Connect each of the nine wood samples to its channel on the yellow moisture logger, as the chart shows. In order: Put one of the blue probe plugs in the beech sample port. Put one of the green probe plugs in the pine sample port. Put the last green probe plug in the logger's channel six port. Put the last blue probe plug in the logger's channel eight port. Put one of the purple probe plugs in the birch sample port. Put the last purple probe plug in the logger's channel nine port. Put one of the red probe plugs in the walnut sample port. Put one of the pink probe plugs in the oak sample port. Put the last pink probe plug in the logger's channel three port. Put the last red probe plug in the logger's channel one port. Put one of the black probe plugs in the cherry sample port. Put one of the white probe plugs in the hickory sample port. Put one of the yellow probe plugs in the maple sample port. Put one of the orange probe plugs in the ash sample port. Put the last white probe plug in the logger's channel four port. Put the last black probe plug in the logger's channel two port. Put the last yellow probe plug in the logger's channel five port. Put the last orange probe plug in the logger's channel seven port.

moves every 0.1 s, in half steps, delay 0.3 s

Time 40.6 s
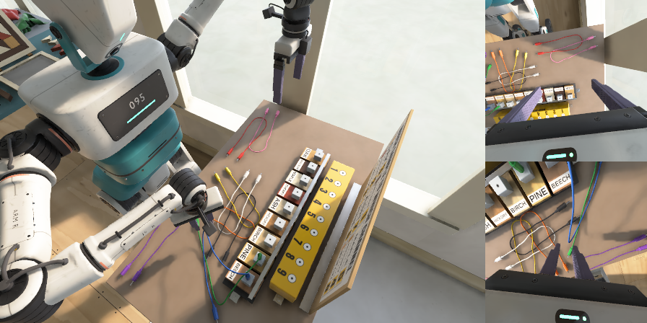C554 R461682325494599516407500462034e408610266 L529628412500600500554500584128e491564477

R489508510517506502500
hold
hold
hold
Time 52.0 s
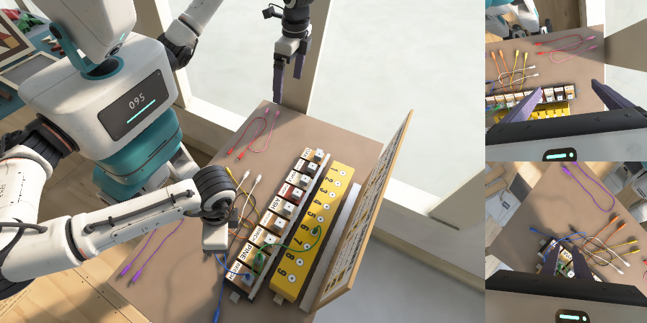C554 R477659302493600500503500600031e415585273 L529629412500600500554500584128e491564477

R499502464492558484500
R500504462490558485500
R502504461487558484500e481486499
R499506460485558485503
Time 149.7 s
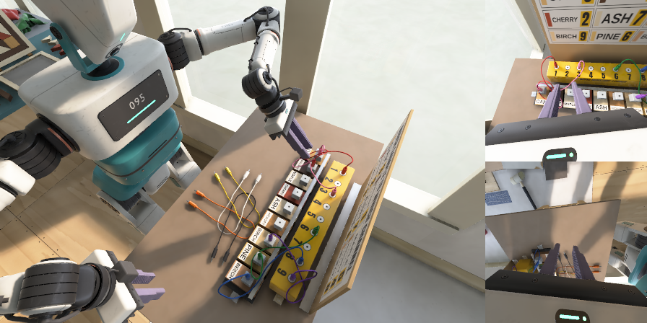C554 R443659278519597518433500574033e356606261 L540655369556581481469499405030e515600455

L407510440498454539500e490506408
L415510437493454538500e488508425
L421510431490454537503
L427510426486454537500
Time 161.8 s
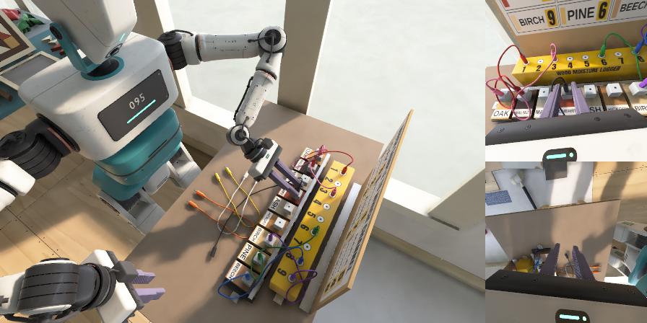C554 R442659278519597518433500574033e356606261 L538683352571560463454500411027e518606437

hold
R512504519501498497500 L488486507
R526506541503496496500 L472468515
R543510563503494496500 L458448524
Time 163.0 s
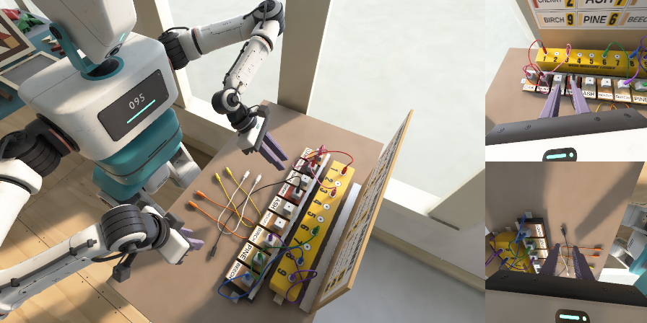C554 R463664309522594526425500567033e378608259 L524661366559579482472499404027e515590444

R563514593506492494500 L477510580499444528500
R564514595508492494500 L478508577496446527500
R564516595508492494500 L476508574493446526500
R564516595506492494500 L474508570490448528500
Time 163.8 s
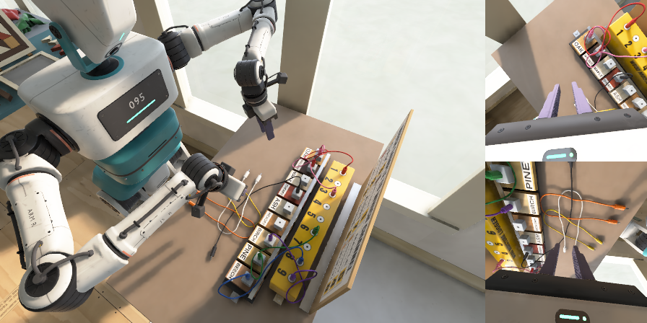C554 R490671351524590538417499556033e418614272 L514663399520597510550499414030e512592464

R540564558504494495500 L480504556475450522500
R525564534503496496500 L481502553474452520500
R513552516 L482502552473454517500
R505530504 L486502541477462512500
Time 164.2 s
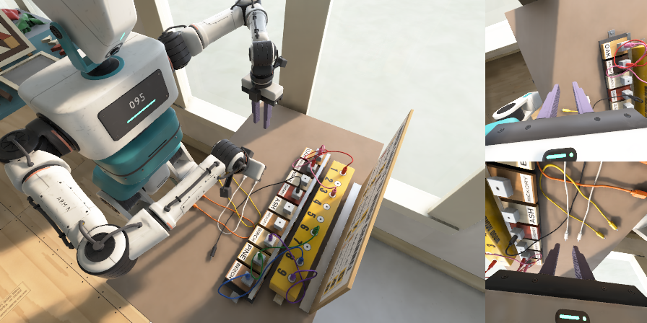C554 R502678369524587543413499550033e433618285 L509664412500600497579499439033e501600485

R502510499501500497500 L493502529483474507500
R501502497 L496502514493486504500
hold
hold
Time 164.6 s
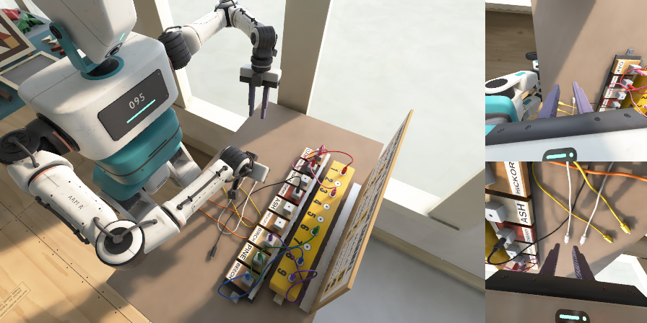C554 R505687373524586544413500549033e436625290 L506665422493597477594499467033e481609504

hold
hold
hold
hold
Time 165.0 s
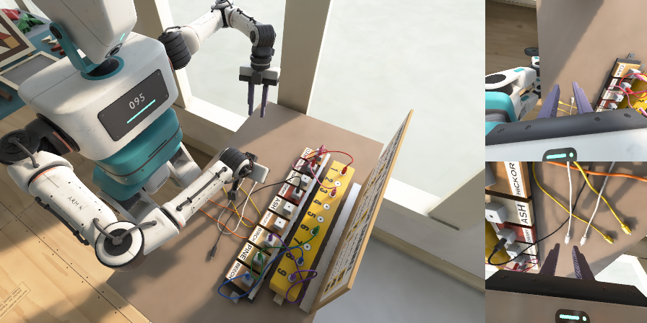C554 R505687373525586544413500549033e435625290 L505665423492597475595500470033e477611506

L502498499
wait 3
R500514500
R501526502
R500534504500498500500
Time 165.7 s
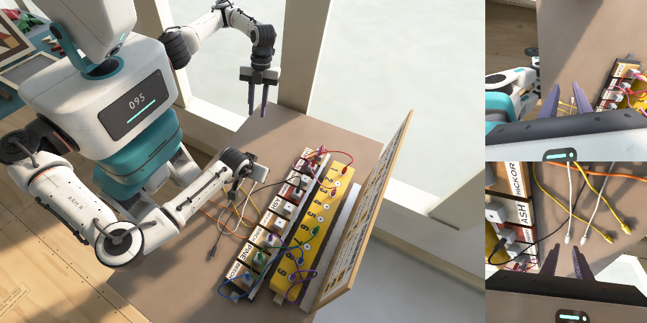C554 R505687373525586544413500549033e435625290 L506665423492597475595500470033e477610506

R501536502
R500534500
R500526500
R500516500
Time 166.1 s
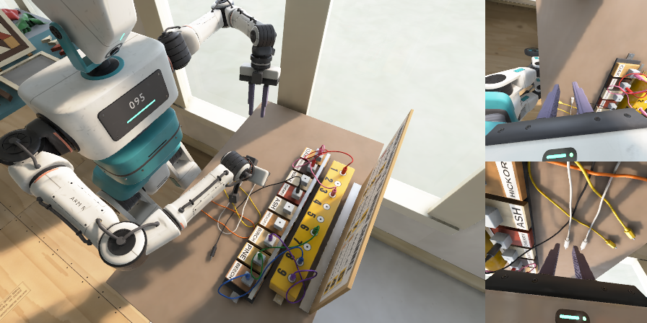C554 R505693373524586544412500548033e435627291 L506665423492597475595500470033e477610506

hold
hold
R500500500500500500467
hold
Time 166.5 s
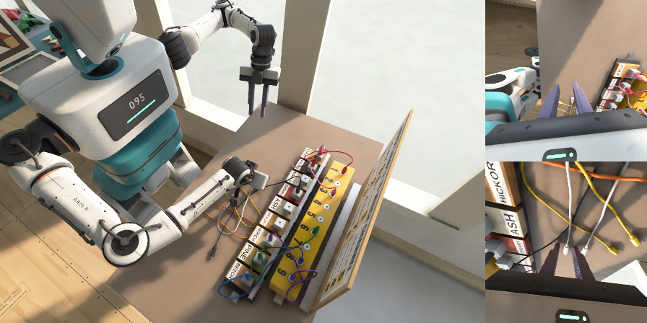C554 R505697373524586544412500548033e435631292 L506665423492597475595500470033e477610506

hold
hold
hold
hold
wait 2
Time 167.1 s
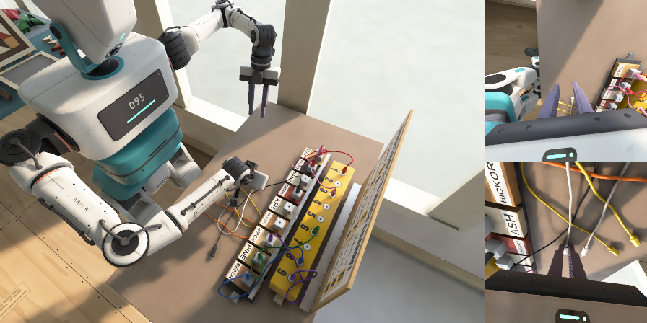C554 R505697373524586544412500548012e435631292 L505665423492597475595500470033e477610506

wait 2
R500476500
R499454498498498501500e510468497
R498446483486484507500
R494448472473468512500
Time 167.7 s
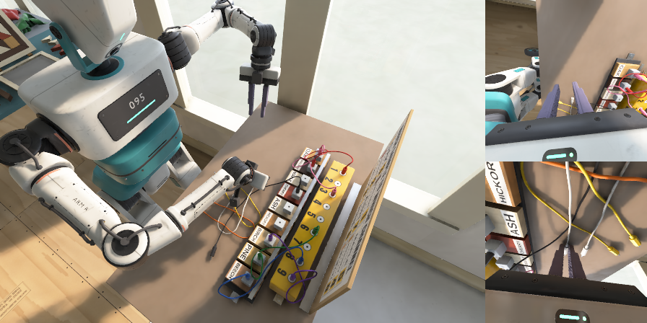C554 R505697373524586544412500548011e435631292 L506665423492597475595500470033e477610506

R495458464465458514500
R493470461459456513500
R495478457457456509500
R499480455457456505500
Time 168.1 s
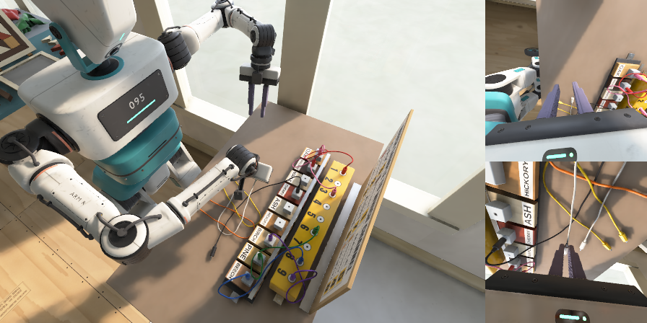C554 R505687370515591538407500537011e439621294 L505665423492597475595500470033e477610506

R502478456457454500500
R505478454456454498500
R510478454458456493500e510452531
R512478455459456490500e504456520
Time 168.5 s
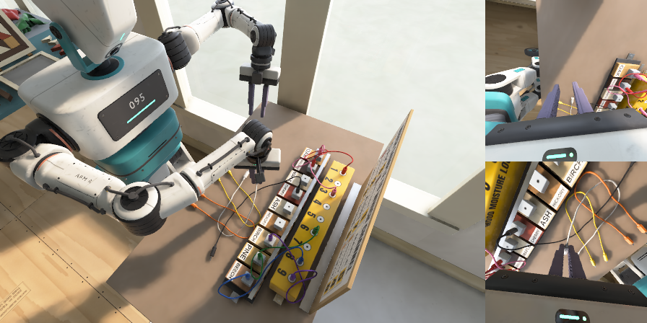C554 R504681361500599511400500504011e446610305 L506665423492597475595500470033e477610506

R515476456459456487500e499460512
R519476454462456484500
R523478454462456479500
R526478455466456477500
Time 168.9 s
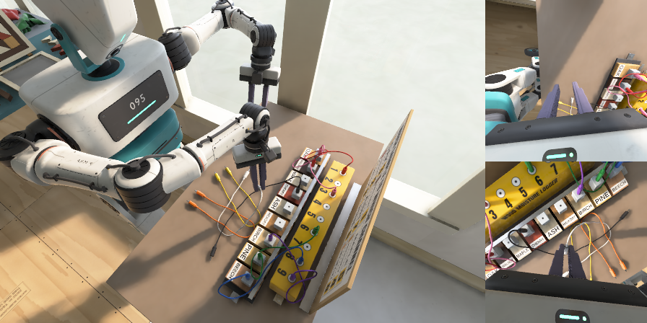C554 R505676351507598479405500470011e449601311 L506665423492597475595500470033e477611506

R528476458466456475500
R529476460469456471500
R530476459472456469500
R530480459476456467500
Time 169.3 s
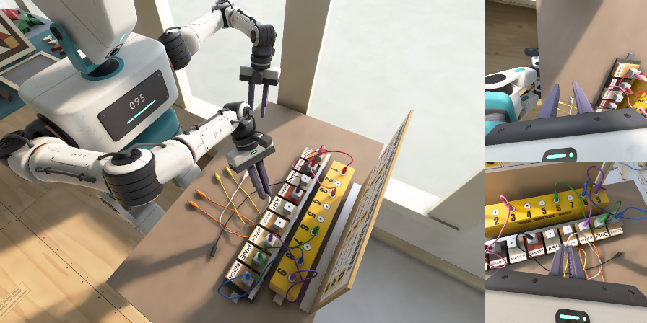C554 R510671341531586459420500440011e447593310 L505665423492597475595500470033e477611506

R530498462478458466500 L500500500
R526518468482464471500
R516536483490476481500
R505544493
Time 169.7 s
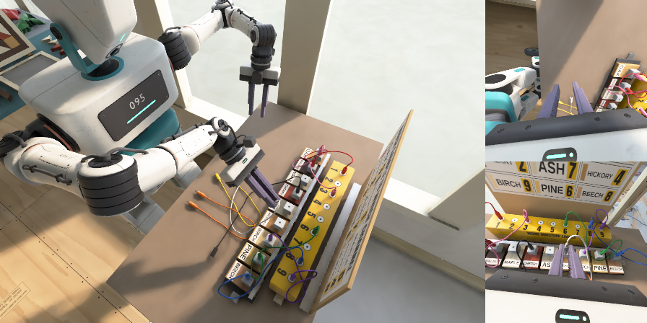C554 R517666332563565458445500417011e442588302 L505665423492597475595500470033e477611506

R503528496499498498500
R502508499
hold
hold
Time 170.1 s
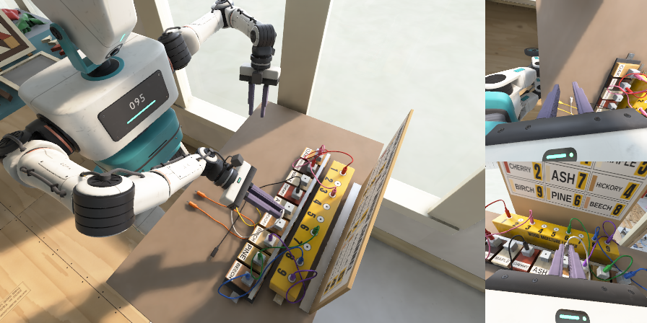C554 R520672327579552466461500408011e440593296 L506665423492597475595500470033e477611506

R501510497
R500520496
R500524496
R501520497499498498500
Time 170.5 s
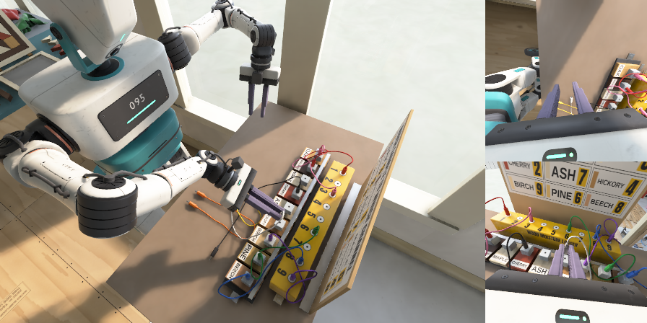C554 R520674327579552467461500408011e441594296 L505665423492597475595500470033e477611506

R500520500
R498522501
R498522501502500504500
hold
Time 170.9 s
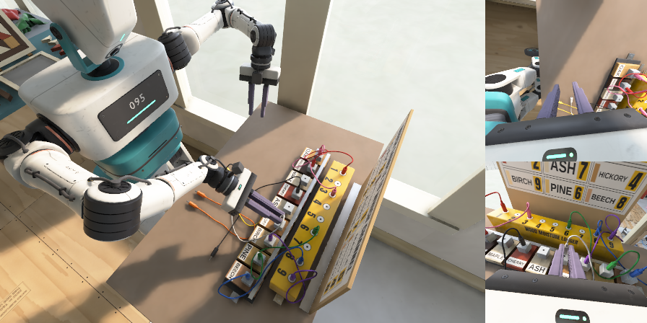C554 R521678326580550467462500408011e441597296 L505664423493597475595500470033e477611506

hold
hold
R500516500504500507500
R500524500506500511500e502498504
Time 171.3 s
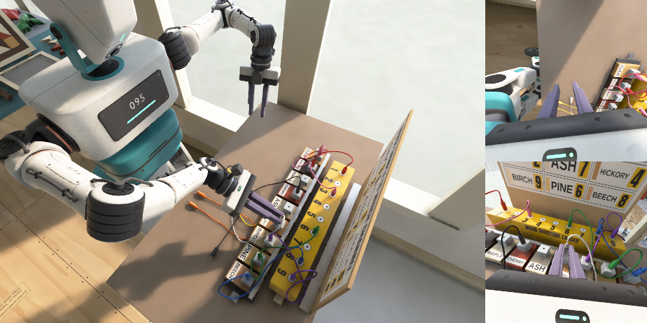C554 R521680326580550467462500408011e441599296 L505665423492597475595500470033e477611506

R502532499505500513500
R502538499505500513500
R499538498507500512500
R499538498505500509500
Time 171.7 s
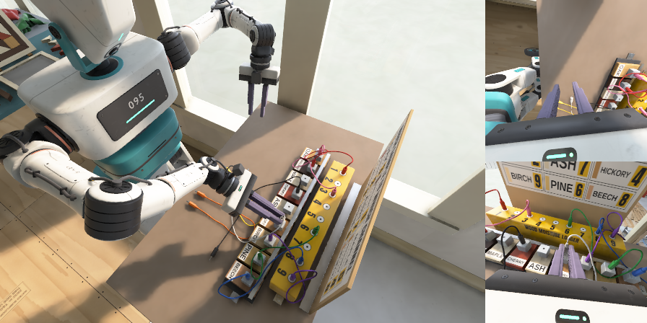C554 R521680326579552467461500408011e441598296 L505664423493597475595499470033e477611506

R496538500499500498500
R494536501495500491500e506548503
R494536501498498496500e502542495
R496530500 Le499502498
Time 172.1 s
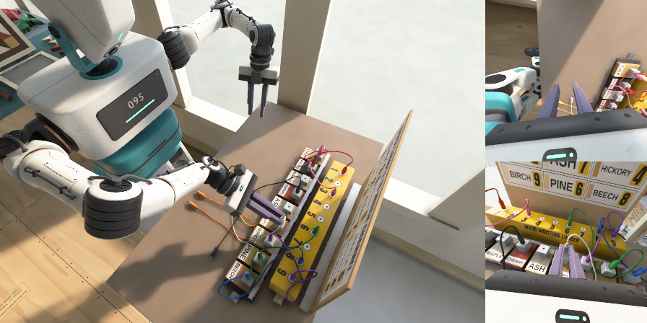C554 R521681326578553467461500408011e442598297 L505664423493597475595499470033e477610506

R496514500
R497506499e493500490
R497498499e494496489 Le501496502
R498490501
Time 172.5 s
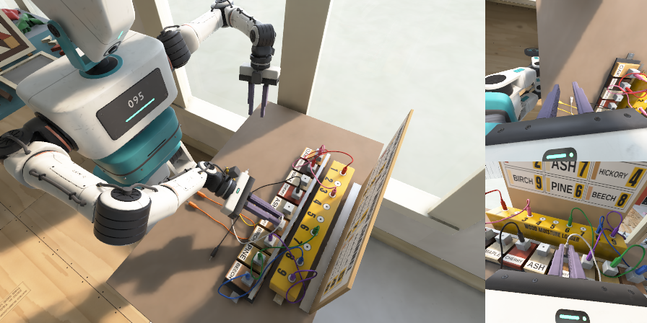C554 R521682326582545466462500408011e442604297 L505664423493597475595500470033e477610506

R498488501
hold
hold
hold
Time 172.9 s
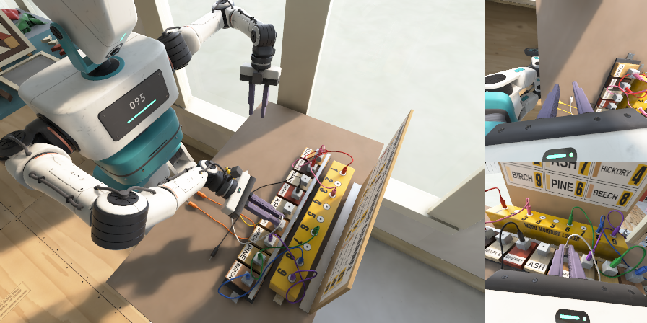C554 R520682326581549467462500408011e441603295 L506665423492597475595500470033e477611506

R500494500
R500500500499502498516
hold
hold
hold
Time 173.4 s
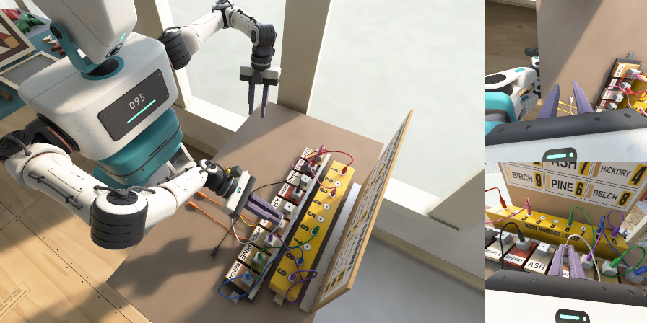C554 R520682326581548466462500408011e441603295 L506664423492597475595500470033e477611506

hold
R500502500
hold
hold
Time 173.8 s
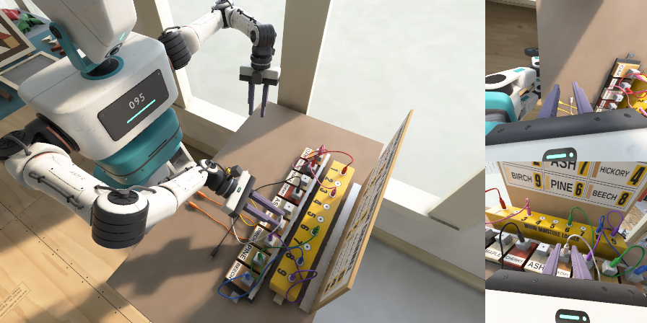C554 R520682326581548466461500408027e441604295 L505664423492597475595500470033e477611506

hold
R485486506 L493504490498514501500
R466470513 L482510478496528502500
R449452518501502502500 L472514465496544502500
R441438517502506504500 L464518458495556503500
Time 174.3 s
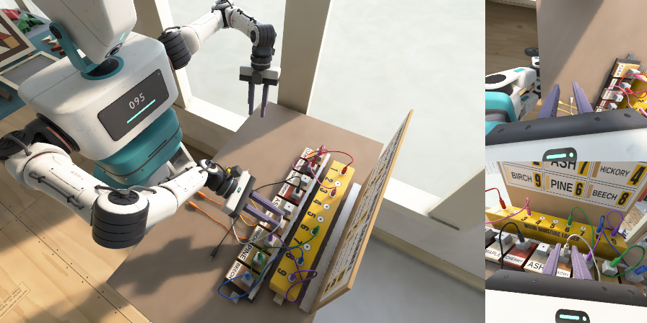C554 R521682326581548466461500408027e441604295 L505665423492597475595500470033e477611506

R445422499506520511500 L462520454493560504500
R451416480510534519500 L462520454494560506500
R448434462516544526500 L462520454496562505500
R440460450519550528503 L463520456496562505500
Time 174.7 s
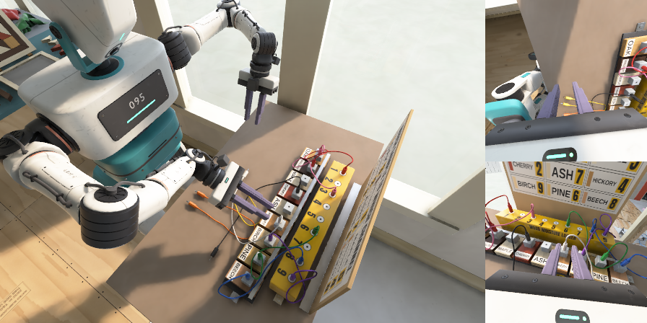C554 R510672330580549465460500408027e440597294 L500667416483596476582500442033e484608502

R432484443523552526500e475484475 L463520456497560506500e559480433
R428498441526552523500e471494466 L463520456497560506500e556480423
R428506441527554522500 L464520458497560506500e555490416
R428508445531554520500 L462520459497562508500e552498409
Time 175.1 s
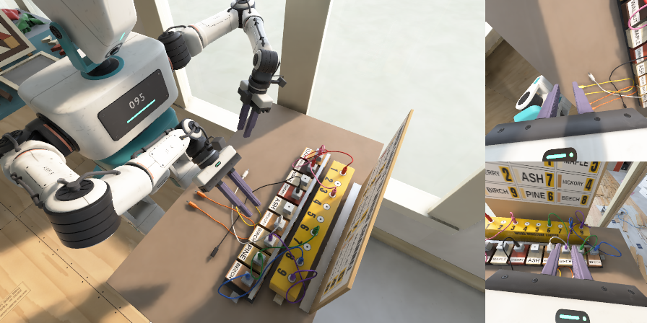C554 R499659323557566451434500425027e435588290 L492672406470594484546500411033e497604491

R430506449531552515500 L465520460499562507500e547498396
R433504450532552513500 L467520459499560507500e539498394
R434502451532550510500 L467522459501560506500
R437502454532550506500 L468522460501560506500
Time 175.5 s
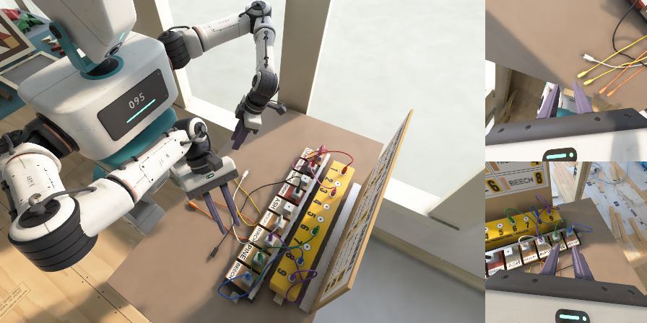C554 R483659311525583450410500456030e427588281 L484676397460592500501500400033e510602472

R438504456533552503500 L470520460501560506500
R442502458534552500503 L471520459503562505500
R445500459534550496500e400514460 L472522460503562505500e492514382
R446500458532550492500e392518467 L473522462504558503500
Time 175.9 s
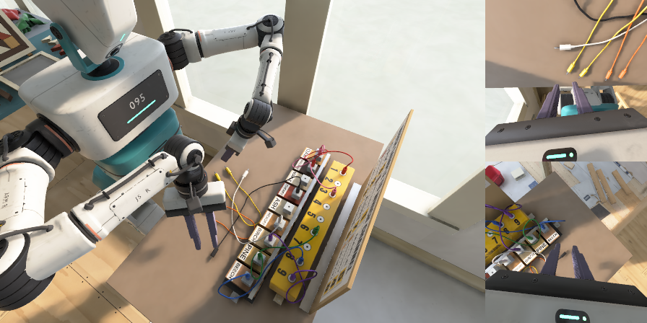C554 R470659301505593465401500488030e413592270 L477681389460590517461500408033e517603447

R448500457531550490500e389526475 L479518468503546501500
R451500458532550488500e383524485 L483512477501534502500
R453498457530550484500e380524495 L493506488501518502500
R456498460525548482500
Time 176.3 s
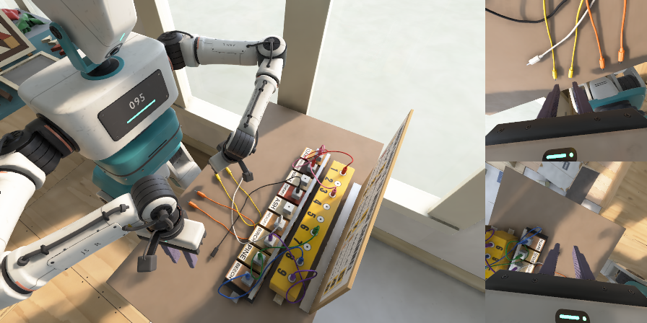C554 R456660291498600493405501531033e391597261 L470686380470587539421500439033e516606421

R466498466518540483500
R475498475514528488500
R488498486508514494500 L500500500
hold
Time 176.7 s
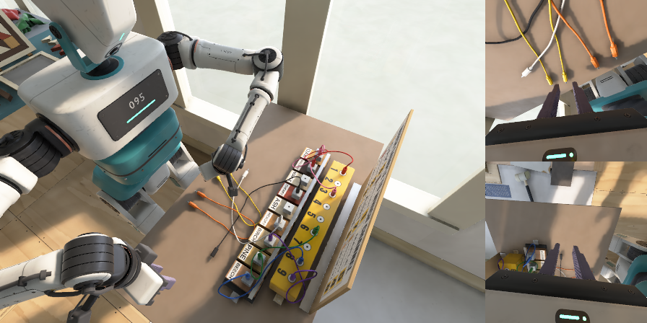C554 R447659283509599512420500561033e365602260 L468687376476586545412500453033e513608412

R500500500
R500500500498500501500
hold
hold
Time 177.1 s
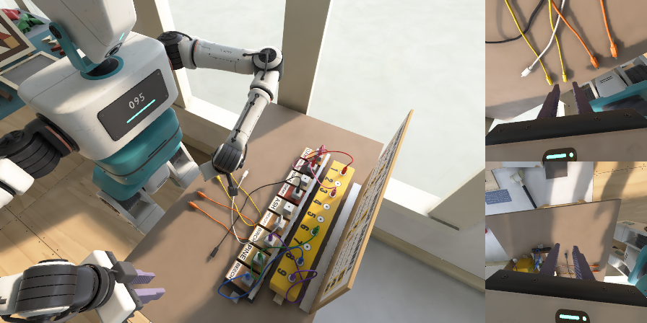C554 R443659278520596519432500574033e355604261 L468687376476586544412500453033e513608412

L501514502
L501526502
L501534502
L501536502
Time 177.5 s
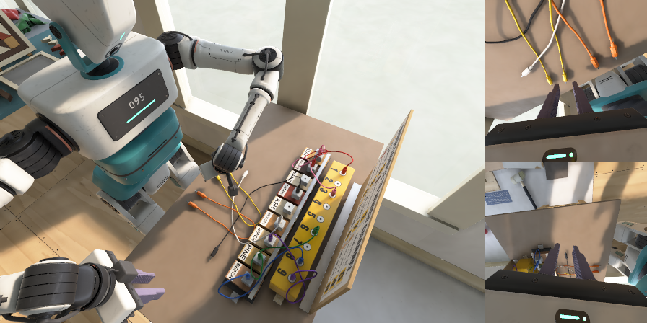C554 R443659278519596518433500574033e355604261 L468687376476586544412500453033e513608412

L501534502
L501528502
L500514500
hold
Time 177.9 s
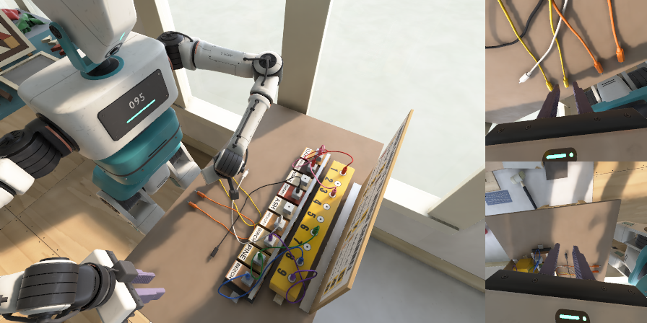C554 R443659278519596518433500574033e355604261 L468694377476586544412500453033e513612412

L498504501498500501467
hold
hold
hold
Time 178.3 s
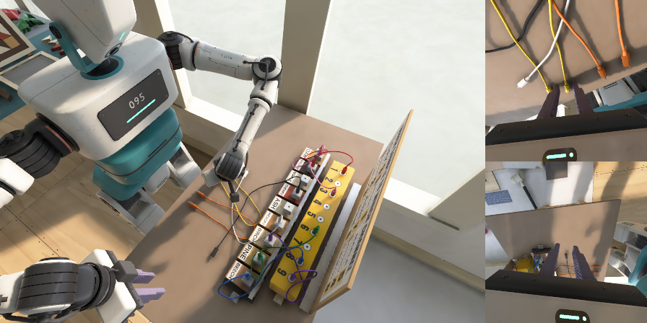C554 R443659278519596518432500574033e355604261 L469697377476586544412500453033e513614412

hold
hold
hold
hold
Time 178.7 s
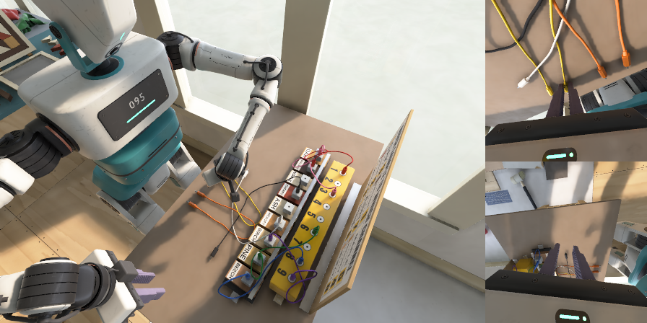C554 R443659278519596518432500574033e355604261 L469697377476586544412500453011e513614412

L498482501
L503462505
L528458528499500498500e515464542
L553468553496498497500e522466572
L570480565494498497500e521474600
L580488566490498494500e514476608
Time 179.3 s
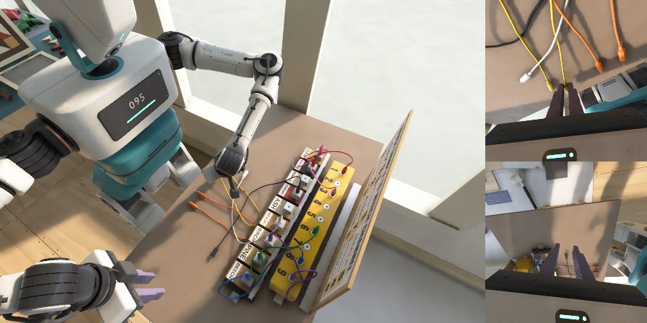C554 R443659278519596518432500574033e355604261 L470692378476587543412499453011e514612414

L587490558483498489500e505474617
L595488547474498484500e494476625
L596482528464498478500
L594476507454498472500
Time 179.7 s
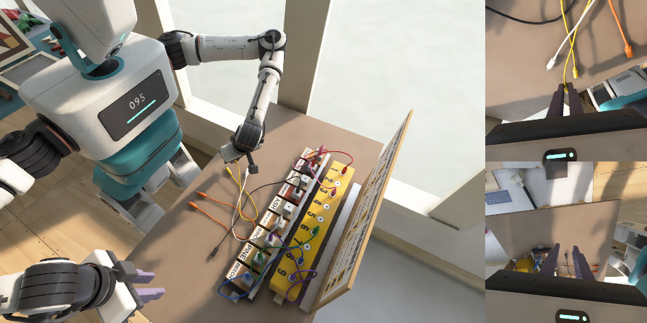C554 R443659278519596518432500574033e355604261 L486688392479591536413499451011e518605433

R500500500 L584470487449498468500
L574466472447498469500
L569466464447498469500
L568466457447498467500
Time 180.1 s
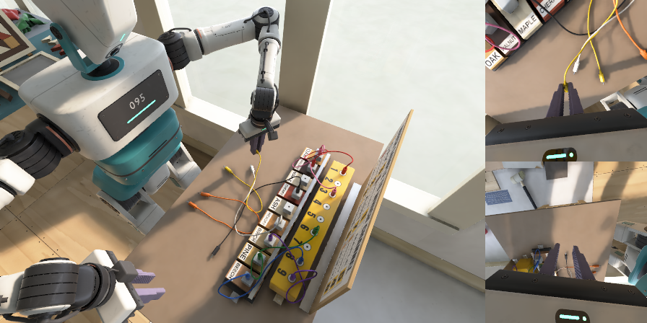C554 R443659278519596518432500574033e355604261 L506684396495600507413499450011e514602462

L567468451447496467500
L567468447447496467500
L571472438447496467500
L572476430447498467500
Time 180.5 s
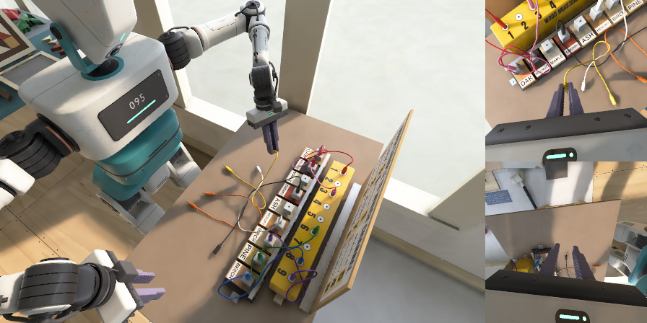C554 R443659278519596518432500574033e355604261 L521676388519593468414500449011e504604482

L568482432451498472500
L561490436456498473500
L542512451470500482500
L522534473
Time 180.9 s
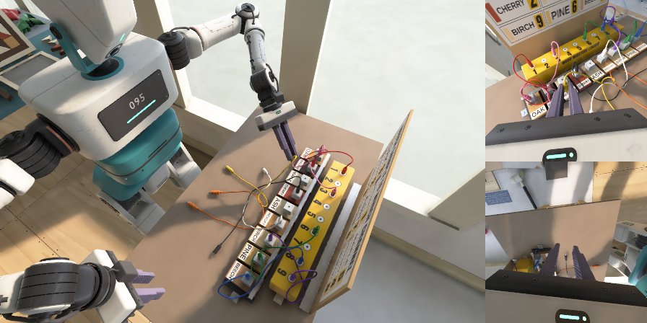C554 R443659278519596518433500574033e355604261 L536670374540567437415500447011e498609489

L510532488
L503516496
hold
hold
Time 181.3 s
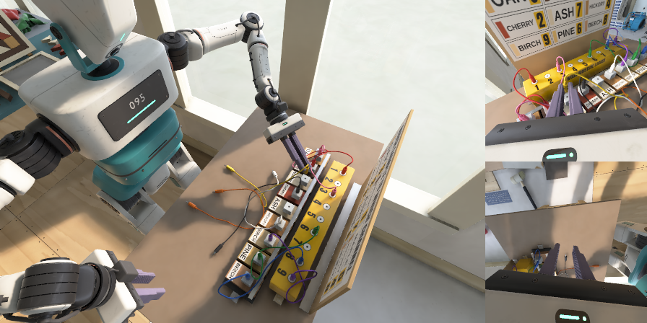C554 R443659278519596518432500574033e355604261 L544673366546551427415500447011e501615486

hold
hold
hold
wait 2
L503510501504500503500
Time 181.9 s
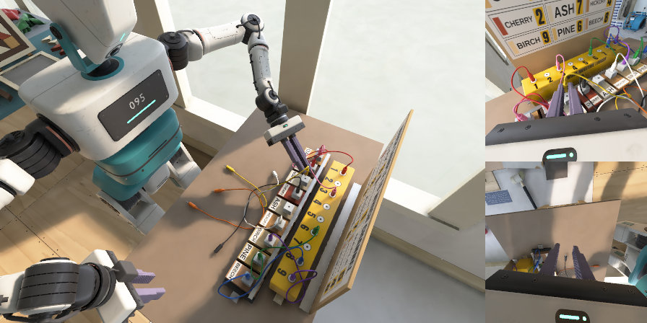C554 R443659278519596518432500574033e355604261 L545675366546551427415500447011e501616485

L504520500507500505500
L504522500506500503500
L503522501
L501520502501500502500
L501520502
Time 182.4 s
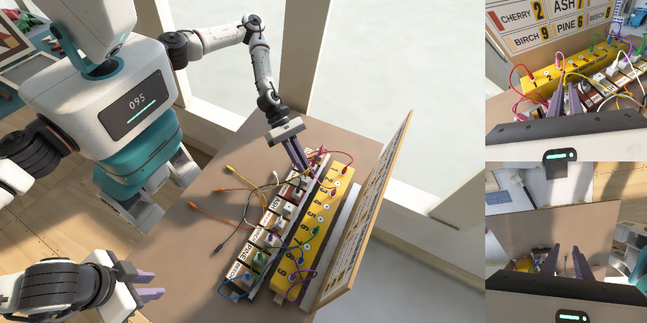C554 R443659278519596518432500574033e355604261 L545677365545554429415500447011e502616484

L501518502
hold
hold
L500518500504498503500
